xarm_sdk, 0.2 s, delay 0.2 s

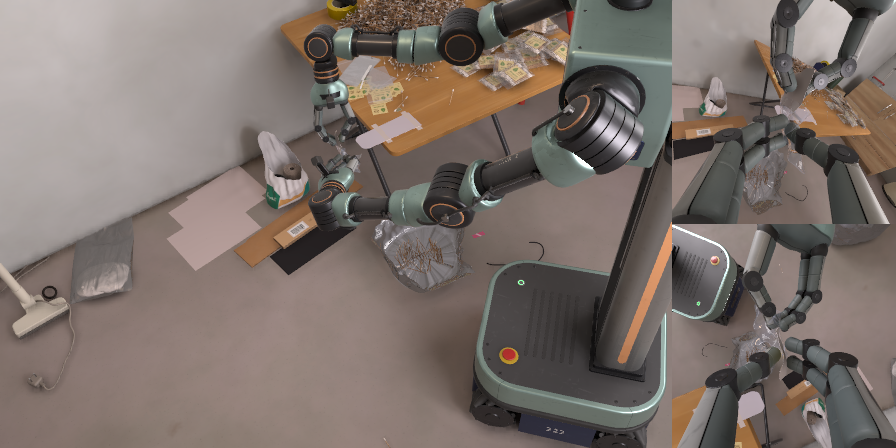R 633 -108 713, -14 29 -95, 90 43 0, 4, tips 0 -12 145, 12 9 146, -12 9 146. L 609 -69 673, 17 -94 -30, -82 -31 49, 0, tips 0 9 145, 12 -4 144, -12 -4 143. Camera 146 1086 1853, 27 -61 -75, -95 -29 -10
right.set_servo_cartesian([633.2, -108.4, 712.9, -179.8, -18.5, 115.3])
right.set_gripper_position(30)
right.move_thumb(0.0, -12.2, 145.4)
right.move_index(11.5, 9.2, 146.1)
right.move_middle(-11.5, 9.4, 146.2)
left.set_servo_cartesian([609.2, -69.2, 673.0, 121.6, -55.3, -16.3])
left.set_gripper_position(0)
left.move_thumb(0.0, 9.1, 145.2)
left.move_index(11.5, -3.8, 143.9)
left.move_middle(-11.5, -3.6, 143.4)

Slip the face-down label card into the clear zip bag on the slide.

right.set_servo_cartesian([634.1, -109.1, 717.7, -179.7, -18.5, 115.3])
right.set_gripper_position(34)
right.move_thumb(0.0, -12.5, 145.5)
right.move_index(11.5, 9.6, 146.3)
right.move_middle(-11.5, 9.7, 146.3)
left.set_servo_cartesian([609.3, -69.1, 673.0, 121.7, -55.2, -16.4])
left.move_thumb(0.0, 7.6, 144.7)
left.move_index(11.5, -2.2, 143.1)
left.move_middle(-11.5, -2.5, 142.9)
